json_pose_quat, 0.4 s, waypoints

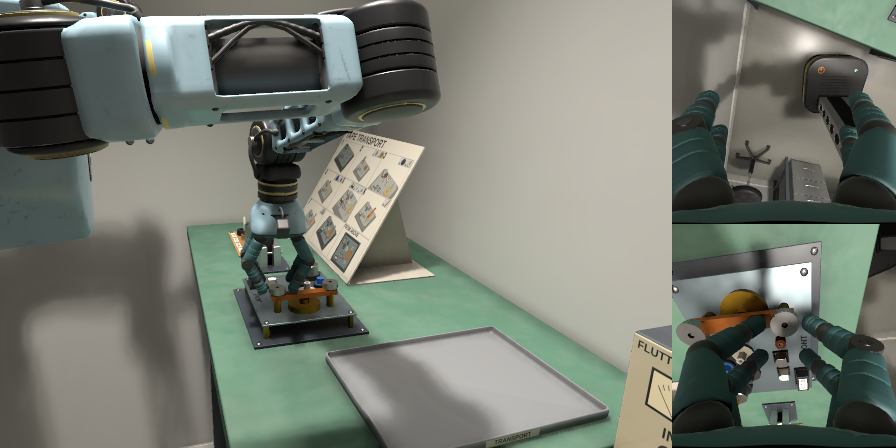R 384 -20 76, 1 6 -100, -92 40 2, 31, tips 18 -24 131, 19 24 131, -19 23 131, -19 -24 131. L 281 382 273, 0 0 -100, 0 -100 0, 112, tips 19 66 131, 19 -66 131, -19 -66 131, -19 66 131. Base. Camera 11 -693 373, 57 78 -26, 81 -58 2
{"right": {"position": [0.384, -0.020, 0.076], "rotation": [0.020, -0.547, 0.836, 0.023], "gripper": 0.031, "thumb": [0.018, -0.024, 0.131], "index": [0.019, 0.024, 0.131], "middle": [-0.019, 0.023, 0.131], "ring": [-0.019, -0.024, 0.131]}, "left": {"position": [0.281, 0.382, 0.273], "rotation": [0.001, 1.000, 0.001, -0.001], "gripper": 0.112, "thumb": [0.019, 0.066, 0.131], "index": [0.019, -0.066, 0.131], "middle": [-0.019, -0.066, 0.131], "ring": [-0.019, 0.066, 0.131]}, "base": [0.000, 0.000, 0.000]}

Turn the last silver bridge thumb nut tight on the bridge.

{"right": {"position": [0.383, -0.020, 0.095], "gripper": 0.040, "thumb": [0.018, -0.028, 0.131], "index": [0.019, 0.028, 0.131], "middle": [-0.019, 0.028, 0.131], "ring": [-0.019, -0.028, 0.131]}}
